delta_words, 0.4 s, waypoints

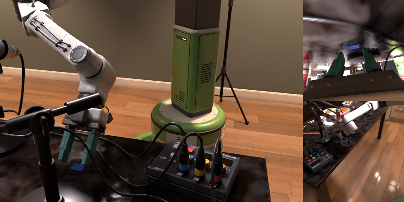R -181 409 570, -19 71 -68, 96 0 -27, 49. Camera 436, 0 42 91, 100 0 0

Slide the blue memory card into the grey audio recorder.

R down 11
